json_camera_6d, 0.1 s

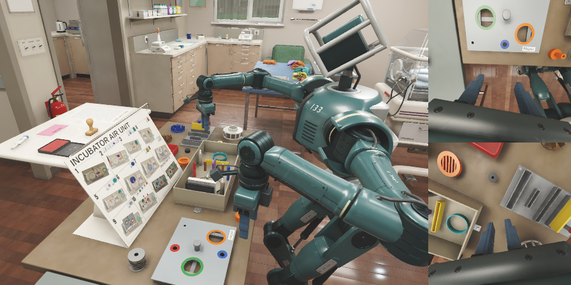R -42 -75 1284, -1 90 44, -42 -41 81, 21. L 84 198 665, -2 89 45, 42 -40 81, 60. Base. Camera 630, 2 -89 -45
{"right": {"position": [-0.042, -0.075, 1.284], "rotation": [-0.907, 0.176, -0.383, -0.421, -0.409, 0.810], "gripper": 0.021}, "left": {"position": [0.084, 0.198, 0.665], "rotation": [-0.907, -0.200, 0.370, 0.420, -0.400, 0.815], "gripper": 0.060}, "base": [0.000, 0.000, 0.000]}

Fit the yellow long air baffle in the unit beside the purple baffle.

{"right": {"position": [-0.052, -0.099, 1.337], "rotation": [-0.980, 0.071, -0.185, -0.197, -0.446, 0.873], "gripper": 0.021}, "left": {"position": [0.084, 0.198, 0.665], "rotation": [-0.907, -0.200, 0.370, 0.420, -0.400, 0.815], "gripper": 0.060}, "base": [0.000, 0.000, 0.000]}
